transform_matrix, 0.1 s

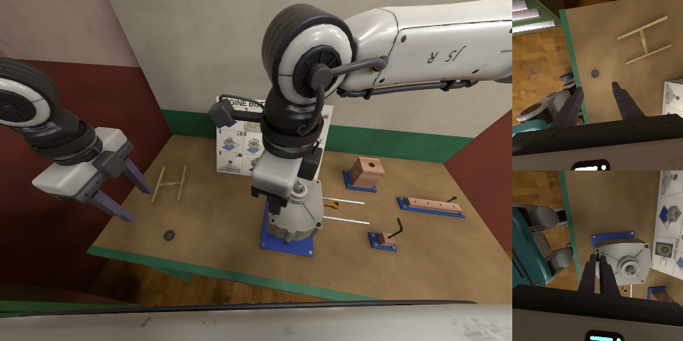R 309 -46 240, 0 -1 -100, 91 -41 0, 9. L 345 271 196, 0 0 -100, 98 -17 0, 62. Base. Camera 146 -2 551, 63 -1 -77, -2 -100 0
right matrix: 0.407 0.913 -0.004 0.309 0.913 -0.407 -0.006 -0.046 -0.008 -0.001 -1.000 0.240; gripper: 0.009
left matrix: 0.174 0.985 -0.002 0.345 0.985 -0.174 -0.001 0.271 -0.001 -0.002 -1.000 0.196; gripper: 0.062
base: 0.000 0.000 0.000

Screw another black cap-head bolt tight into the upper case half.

right matrix: 0.408 0.913 -0.005 0.309 0.913 -0.408 -0.006 -0.046 -0.008 -0.002 -1.000 0.234; gripper: 0.000
